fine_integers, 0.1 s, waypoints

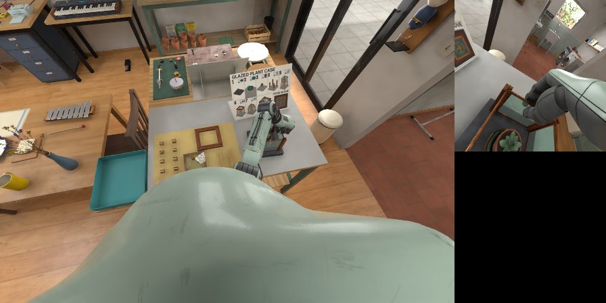R 560 -450 138, 2 -6 -100, -15 -99 5, 1, tips 19 44 149, 30 63 150, 8 64 150, -13 51 68. Camera 92 -15 934, 45 -11 -89, -23 -97 0
56048,-44969,13776,30786,-2241,328,73,1891,4358,14897,3020,6279,15011,787,6402,14970,-1336,5146,6779

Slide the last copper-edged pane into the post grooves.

56063,-44974,13665,30868,-2247,351,888,1889,3841,14870,3017,6924,15004,786,7045,14962,-1331,5062,6825
